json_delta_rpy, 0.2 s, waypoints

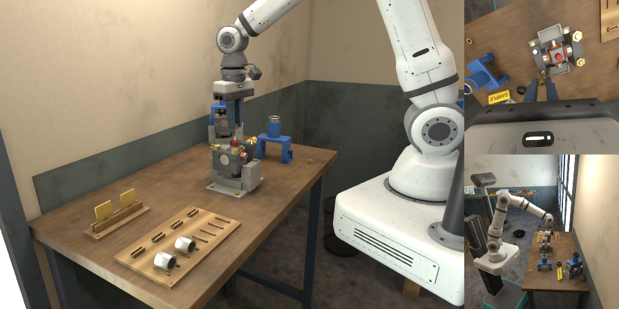R 465 261 166, 0 -1 -100, -14 99 -1, 16. Base. Camera -253 770 407, 77 -53 -36, -57 -82 -2

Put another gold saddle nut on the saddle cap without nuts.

{"arm": {"position": {"x": -5.1, "y": 2.0, "z": -13.1}, "rotation": {"roll": 0.3, "pitch": 0.0, "yaw": 7.8}, "grip": 0.00}, "base": {"forward": 0.1, "left": 0.0, "turn_left": 0.0}}
